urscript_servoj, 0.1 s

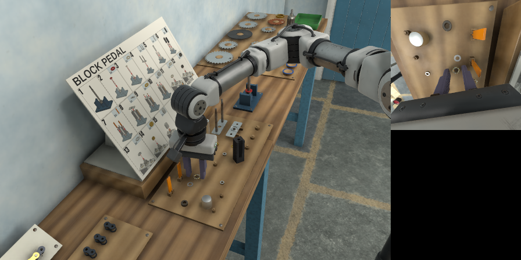R joints 47 84 -96 116 81 -87 -31, 667 88 23, 1 -1 -100, 98 19 0, 28. Torso joints 688. Camera 354 624 643, 39 -69 -61, -89 -45 -7
servoj([0.8163, 1.4601, -1.6814, 2.0283, 1.4149, -1.5257, -0.5385])
rq_move(190)
set_torso([0.688])

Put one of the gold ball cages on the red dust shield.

servoj([0.8157, 1.4477, -1.6974, 2.0234, 1.3961, -1.5164, -0.5396])
